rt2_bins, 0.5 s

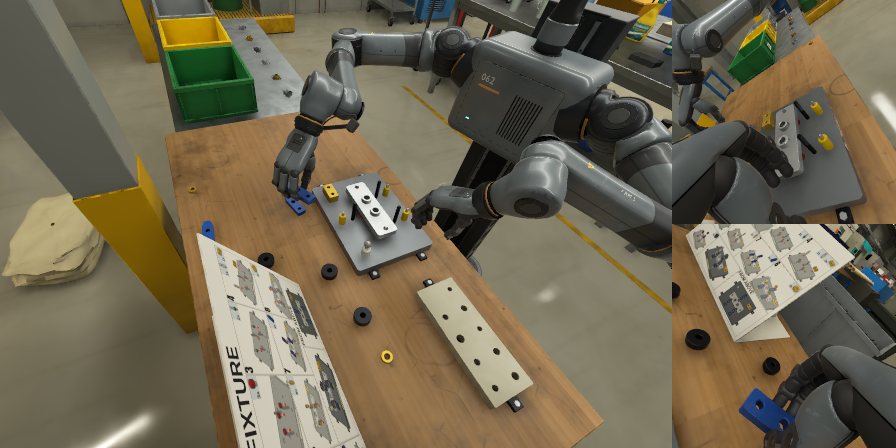R 635 -177 123, 1 0 -100, 95 31 1, 21, tips 17 27 123, 25 65 124, 6 64 124, -14 61 121. L 468 105 146, 1 -1 -100, -8 100 -1, 40, tips 17 -18 124, 26 -75 125, 6 -75 124, -15 -75 121. Base. Camera 928 263 626, -45 -46 -76, -77 63 7

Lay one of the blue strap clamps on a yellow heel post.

0 62 148 128 128 128 202 238 128 128 128 128 128 128 128 128 128 128 129 128 156 198 126 129 128 199 149 128 128 128 128 128 128 128 128 128 128 128 128 128 128 128
